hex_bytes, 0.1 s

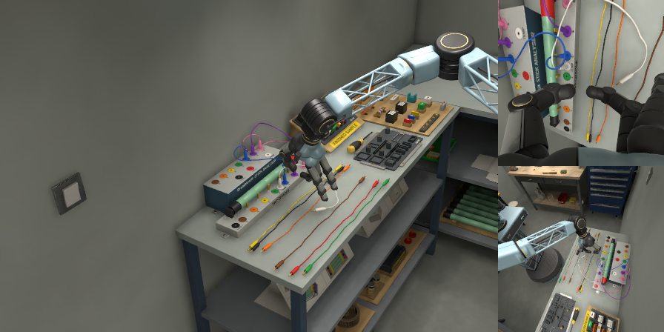R 98 971 1513, -21 91 35, 75 38 -54, 17, tips 0 -22 158, 30 125 157, 0 19 160, -30 125 156. Base. Camera 1099, -4 52 85, 100 7 0

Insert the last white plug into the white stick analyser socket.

8198A68247467D3918E38800800800800800800800800800800800800800800800
